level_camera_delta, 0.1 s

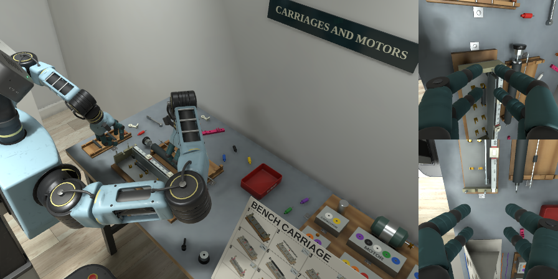R -57 798 804, 0 100 0, 71 0 71, 44, tips 18 -30 131, 19 30 131, -19 30 131, -19 -30 131. L -332 894 1010, 29 92 26, 65 -39 65, 14, tips 19 15 131, 19 -15 131, -19 -15 131, -19 16 131. Base. Camera 1039, 2 66 75, 100 -3 0

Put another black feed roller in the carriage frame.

R500500500500500500501t500500500i500500500m500500500r500500500 L449510545487500515499t500500500i500500500m500501500r500500500 B500500500
